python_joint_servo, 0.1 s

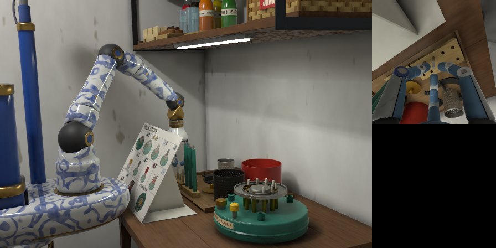R joints -47 34 -28 101 20 50 -19, 485 205 99, 0 1 -100, 88 48 1, 19, tips 0 -17 146, 15 9 147, -15 9 146. Torso joints 532. Base. Camera -107 -1376 500, 37 92 -14, 93 -38 -3
arm.servo_j([-0.814, 0.595, -0.486, 1.762, 0.356, 0.866, -0.338])
arm.gripper.move(0.019)
arm.move_thumb(0.000, -0.017, 0.146)
arm.move_index(0.015, 0.009, 0.147)
arm.move_middle(-0.015, 0.009, 0.146)
torso.move(0.532)
base.move(0.000, 0.000, 0.000)

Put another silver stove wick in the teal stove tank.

arm.servo_j([-0.801, 0.621, -0.469, 1.776, 0.371, 0.826, -0.352])
arm.move_middle(-0.016, 0.009, 0.146)
